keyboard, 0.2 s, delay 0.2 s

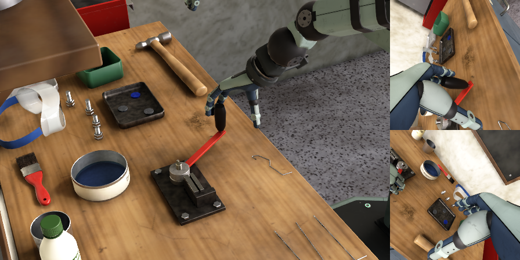R 11 495 1102, 0 100 0, -92 0 -40, 81, tips 13 -10 103, 18 89 104, 3 90 105, -11 90 102. L 42 672 933, -11 98 -16, 82 1 -57, 81, tips 13 10 103, 18 -89 104, 3 -90 105, -11 -90 102. Camera 1650, -4 60 80, 100 6 0

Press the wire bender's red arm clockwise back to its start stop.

L> d15 f1 s28 k2 e8 j2
